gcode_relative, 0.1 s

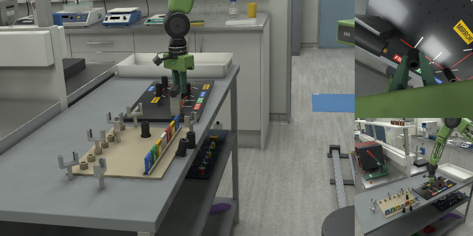R 787 -177 66, 0 0 -100, 36 -93 0, 24. Base. Camera 1347 1435 546, -30 -90 -32, -94 34 -6

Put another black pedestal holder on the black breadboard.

G91 G1 X-0.2 Y0.1 Z-1.4 A0.0 B0.0 C0.0 S15.7
